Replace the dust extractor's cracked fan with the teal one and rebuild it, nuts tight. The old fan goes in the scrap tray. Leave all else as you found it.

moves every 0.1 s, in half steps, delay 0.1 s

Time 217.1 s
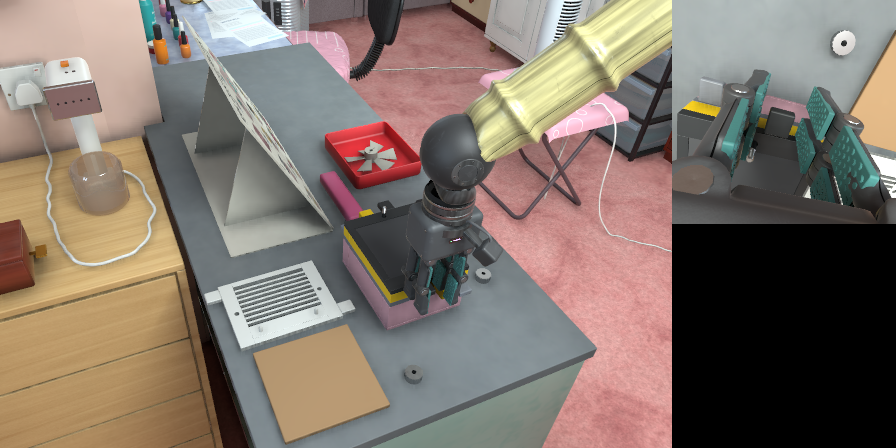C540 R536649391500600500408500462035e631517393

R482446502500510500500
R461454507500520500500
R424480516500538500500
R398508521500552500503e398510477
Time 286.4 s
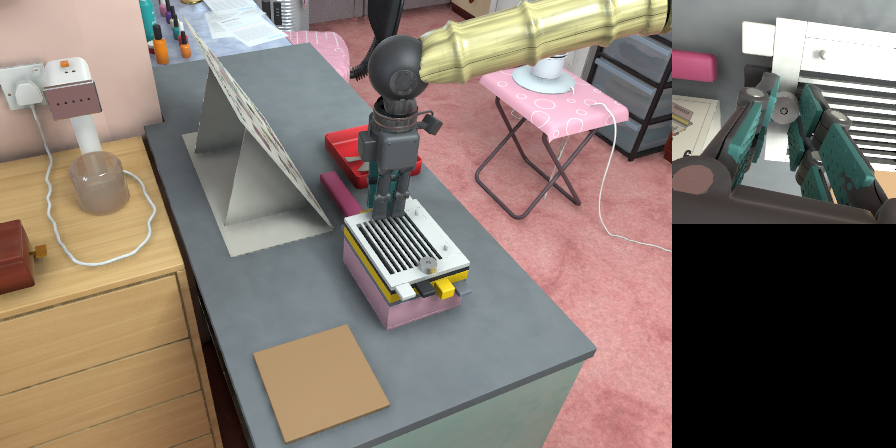C540 R523644433500600500522500402020e639554425

R500500498498608499500
R500500498500608500500e484464475
R500500498500608500500
R498500499500610498500e478460470
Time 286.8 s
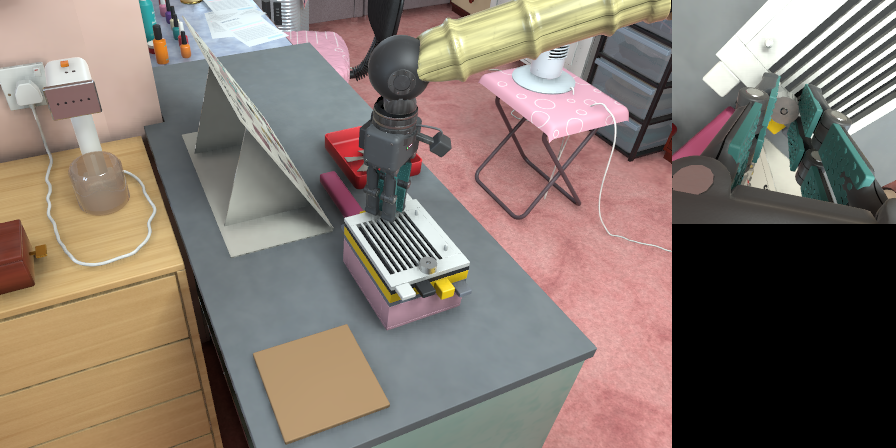C540 R523644433500600500436500423020e636546420

R498500499500614498500
R498500499500614500500e472454461
R498500499500614500500
R498500499498618500500e466454453
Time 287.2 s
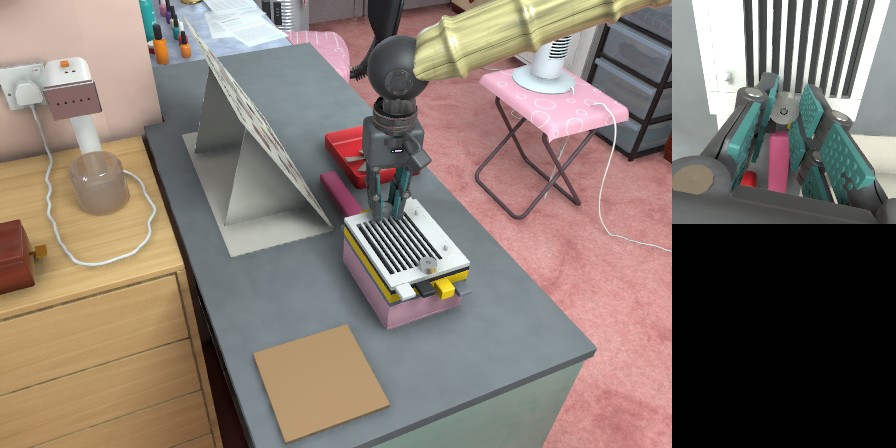C540 R523644433500600500400500494022e631537413

R498500499500622500500e461454450
R498500499500624500500
R498500499500618500500e453454441
R498498499500580500500
